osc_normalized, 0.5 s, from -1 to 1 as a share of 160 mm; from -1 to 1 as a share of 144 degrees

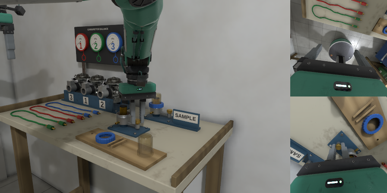R 723 -220 46, -1 0 -100, -78 63 1, 18. L 511 156 253, -1 -1 -100, 0 -100 1, 110. Camera 139 -613 296, 82 51 -24, 53 -85 0

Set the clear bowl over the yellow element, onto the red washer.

[0.000, 0.003, 0.069, 0.000, 0.001, 0.016, 0.40, 0.000, 0.001, 0.000, 0.000, 0.000, 0.000, -1.00]
